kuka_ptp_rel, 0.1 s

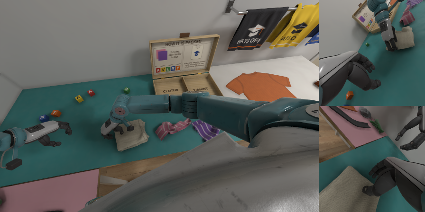R joints 51 8 -75 74 61 -55 -25, 412 69 827, -2 -8 -100, 12 99 -8, 39, tips 15 20 125, 21 74 126, 4 74 126. L joints 88 64 -114 105 89 -26 -15, 451 259 922, 0 0 -100, -63 78 0, 36, tips 15 -22 124, 21 -72 125, 4 -72 125. Torso joints 379. Base. Head -26 56. Camera 109 -32 1424, 50 -25 -83, -44 -90 0

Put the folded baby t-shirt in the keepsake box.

R: PTP_REL {A1 -0.14, A2 -0.11, A3 -0.03, A4 -0.46, A5 0.07, A6 0.27, A7 -0.36}
R: GRIP(38.9)
L: PTP_REL {A1 0.01, A2 0.00, A3 -0.01, A4 0.02, A5 -0.04, A6 0.00, A7 0.05}
L: GRIP(35.7)
